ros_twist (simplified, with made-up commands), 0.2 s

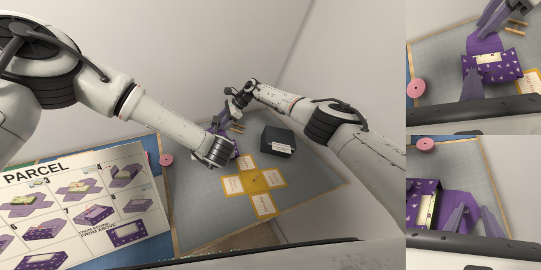R 633 -115 873, 2 57 -82, 99 -11 -5, 45. L 470 -66 903, 58 -2 -82, -3 -100 0, 0. Base. Camera 148 -8 1365, 66 -7 -75, -11 -99 0

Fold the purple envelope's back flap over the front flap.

right_twist: {linear: {x: -0.023, y: 0.002, z: -0.007}, angular: {x: -0.07, y: -0.45, z: 0.01}}
right_gripper: {position: 0.044}
left_twist: {linear: {x: 0.000, y: 0.000, z: 0.000}, angular: {x: 0.00, y: 0.00, z: 0.00}}
left_gripper: {position: 0.000}
cmd_vel: {linear: {x: 0.000, y: 0.000}, angular: {z: 0.00}}
